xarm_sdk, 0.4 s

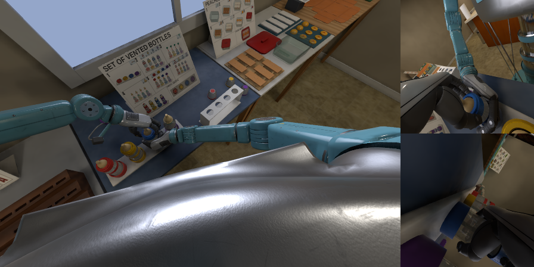R 411 157 63, 76 59 -28, -61 79 0, 14, tips 15 27 122, 21 61 123, 4 51 123. L 381 133 132, 0 0 -100, -1 100 0, 46, tips 16 -14 125, 21 -75 126, 4 -75 125. Base. Camera 95 -15 645, 41 -10 -91, -25 -97 0
right.set_servo_cartesian([410.6, 157.4, 62.7, -179.6, 74.0, -141.6])
right.set_gripper_position(123)
right.move_thumb(15.4, 27.3, 121.9)
right.move_index(20.5, 61.3, 123.0)
right.move_middle(4.1, 51.3, 123.2)
left.set_servo_cartesian([381.1, 132.9, 132.1, 179.8, -0.1, -179.7])
left.set_gripper_position(411)
left.move_thumb(16.3, -13.5, 124.5)
left.move_index(21.3, -74.7, 125.5)
left.move_middle(3.8, -75.2, 125.5)
base.move(0.0, 0.0, 0.0)

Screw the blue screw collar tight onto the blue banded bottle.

right.set_servo_cartesian([409.7, 156.9, 62.6, -179.7, 74.0, -141.3])
right.set_gripper_position(0)
right.move_thumb(16.8, 47.3, 116.1)
right.move_index(20.2, 50.1, 119.9)
right.move_middle(4.3, 48.0, 121.9)
left.set_servo_cartesian([380.4, 134.4, 130.8, 180.0, 0.0, -224.9])
left.set_gripper_position(281)
left.move_thumb(15.1, -31.5, 121.5)
left.move_index(20.3, -62.6, 123.4)
left.move_middle(4.1, -68.6, 124.3)
base.move(0.1, -0.1, 0.0)
